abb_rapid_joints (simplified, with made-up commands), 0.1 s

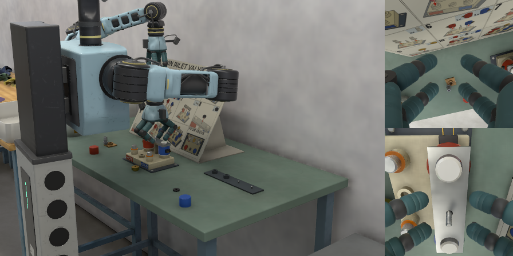R joints 83 5 -95 112 -98 88 -81, 282 66 837, -1 -1 -100, 99 13 -1, 35, tips 19 -25 110, 19 26 110, -19 26 110, -19 -26 110. L joints 114 69 -90 114 -73 106 -52, 402 284 1033, 0 0 -100, -17 -99 0, 24, tips 19 20 131, 19 -20 131, -19 -19 131, -19 19 131. Torso joints 623. Base. Camera -462 -1439 1354, 49 83 -27, 86 -51 -1
T_ROB_R: MoveAbsJ [83.2,5.1,-94.9,111.7,-98.1,87.6,-80.6], v10, fine, tool0;
T_ROB_R: g_MoveTo 34.9;
T_ROB_R: Set_thumb [18.5,-25.3,109.6];
T_ROB_R: Set_index [18.6,25.8,110.1];
T_ROB_R: Set_middle [-18.6,25.5,109.8];
T_ROB_R: Set_ring [-18.6,-25.6,110.0];
T_ROB_L: MoveAbsJ [113.7,68.7,-90.1,114.5,-72.7,106.0,-51.6], v10, fine, tool0;
T_ROB_L: g_MoveTo 23.7;
T_ROB_L: Set_thumb [18.6,19.9,131.0];
T_ROB_L: Set_index [18.6,-20.0,131.2];
T_ROB_L: Set_middle [-18.6,-19.5,131.2];
T_ROB_L: Set_ring [-18.6,19.2,131.3];
Set_torso [622.7];
Set_base [0.0,0.0,0.0];

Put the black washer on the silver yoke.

T_ROB_R: MoveAbsJ [83.9,5.3,-93.7,112.2,-96.9,88.5,-80.4], v50, fine, tool0;
T_ROB_R: g_MoveTo 35.1;
T_ROB_R: Set_thumb [18.5,-25.7,109.7];
T_ROB_R: Set_index [18.6,26.1,109.4];
T_ROB_R: Set_middle [-18.6,25.3,109.3];
T_ROB_R: Set_ring [-18.6,-25.5,109.6];
T_ROB_L: g_MoveTo 23.9;
T_ROB_L: Set_thumb [18.6,20.0,131.8];
T_ROB_L: Set_middle [-18.6,-19.1,131.4];
T_ROB_L: Set_ring [-18.6,19.5,131.3];
